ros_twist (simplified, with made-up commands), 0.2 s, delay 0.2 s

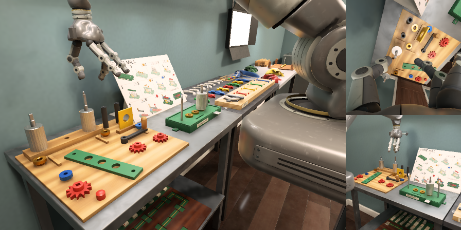R 733 130 248, -1 -1 -100, -90 -43 1, 59, tips 0 -42 176, 30 124 157, 0 40 178, -30 124 157. Base. Camera 26 496 384, 61 -70 -37, -75 -66 0

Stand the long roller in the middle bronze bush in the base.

twist: {linear: {x: 0.014, y: 0.034, z: -0.196}, angular: {x: -0.01, y: 0.00, z: -0.04}}
gripper: {position: 0.059}
thumb: {thumb_x: 0.000, thumb_y: 0.000, thumb_z: 0.000}
index: {index_x: 0.000, index_y: 0.000, index_z: 0.000}
middle: {middle_x: 0.000, middle_y: 0.000, middle_z: 0.000}
ring: {ring_x: 0.000, ring_y: 0.000, ring_z: 0.000}
cmd_vel: {linear: {x: 0.000, y: 0.000}, angular: {z: 0.00}}
